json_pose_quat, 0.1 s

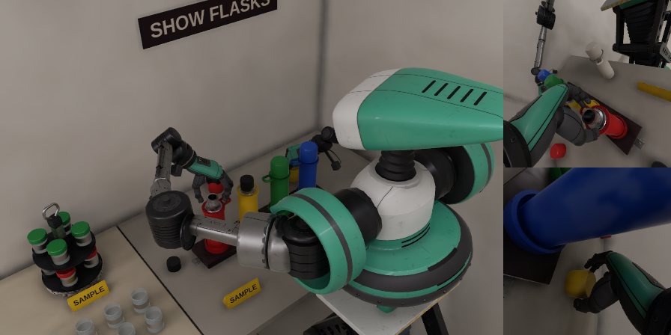R 626 -283 36, 47 -16 -87, 31 95 -1, 65, tips 15 7 125, 23 89 125, 6 86 125, -10 40 66, -21 39 60. L 497 136 215, -2 0 -100, 47 88 0, 53, tips 15 -13 124, 24 -81 125, 7 -80 125, -10 -41 60, -22 -41 54. Base. Camera -445 666 1116, 65 -47 -60, -60 -80 -3
{"right": {"position": [0.626, -0.283, 0.036], "rotation": [0.255, 0.149, 0.954, -0.043], "gripper": 0.065, "thumb": [0.015, 0.007, 0.125], "index": [0.023, 0.089, 0.125], "middle": [0.006, 0.086, 0.125], "ring": [-0.010, 0.040, 0.066], "little": [-0.021, 0.039, 0.060]}, "left": {"position": [0.497, 0.136, 0.215], "rotation": [0.009, -0.240, -0.971, 0.000], "gripper": 0.053, "thumb": [0.015, -0.013, 0.124], "index": [0.024, -0.081, 0.125], "middle": [0.007, -0.080, 0.125], "ring": [-0.010, -0.041, 0.060], "little": [-0.022, -0.041, 0.054]}, "base": [0.000, 0.000, 0.000]}

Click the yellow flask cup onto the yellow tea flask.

{"right": {"position": [0.627, -0.283, 0.035], "rotation": [0.256, 0.150, 0.954, -0.043], "gripper": 0.057, "thumb": [0.015, 0.011, 0.125], "index": [0.023, 0.085, 0.125], "middle": [0.006, 0.081, 0.125]}, "left": {"gripper": 0.057, "thumb": [0.016, -0.010, 0.124], "index": [0.024, -0.083, 0.125], "middle": [0.007, -0.082, 0.125], "ring": [-0.010, -0.040, 0.062], "little": [-0.021, -0.039, 0.058]}}
